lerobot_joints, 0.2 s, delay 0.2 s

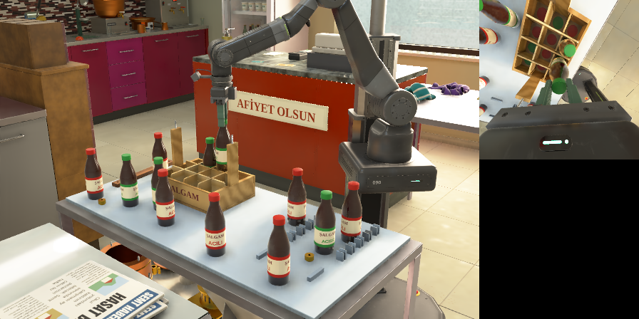R joints 83 40 72 0 69 22, 62 -559 261, 0 0 -100, -97 25 0, 28. Torso joints 499. Base. Camera 1703 -574 724, -94 4 -34, 5 100 -2
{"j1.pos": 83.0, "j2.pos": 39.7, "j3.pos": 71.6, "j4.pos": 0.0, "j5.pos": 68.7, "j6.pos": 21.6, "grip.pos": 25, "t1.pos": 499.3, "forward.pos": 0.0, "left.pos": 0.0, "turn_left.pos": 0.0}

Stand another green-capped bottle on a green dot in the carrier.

{"j1.pos": 83.0, "j2.pos": 42.7, "j3.pos": 74.1, "j4.pos": 0.0, "j5.pos": 63.1, "j6.pos": 21.6, "grip.pos": 0, "t1.pos": 499.4, "forward.pos": -0.1, "left.pos": 0.0, "turn_left.pos": 0.0}
